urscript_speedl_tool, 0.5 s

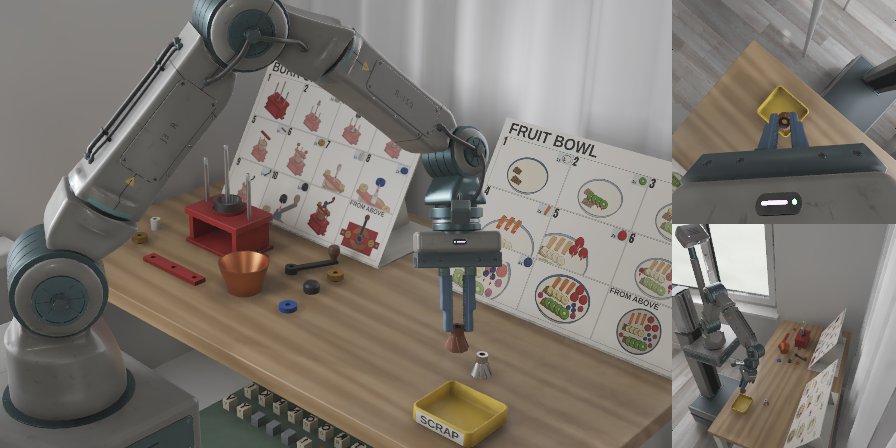R 165 714 1259, 2 90 -43, -100 0 -4, 15. Camera 858, 0 41 91, 100 -1 0

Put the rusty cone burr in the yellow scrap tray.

speedl(in_tool([-0.024, -0.017, 0.119, -0.11, 0.00, 0.19]), a=5)
rq_move(233)
